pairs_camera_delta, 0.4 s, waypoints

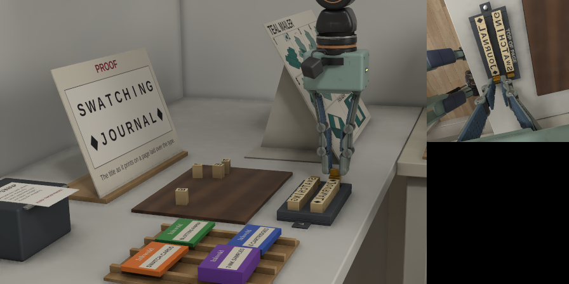R 201 31 1171, 3 97 24, -93 -6 36, 15. Camera 377, -3 -97 -24

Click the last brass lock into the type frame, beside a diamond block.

position x=+1 y=+14 z=+3 rotation rx=+0.0 ry=+0.0 rz=+0.1 grip=-15
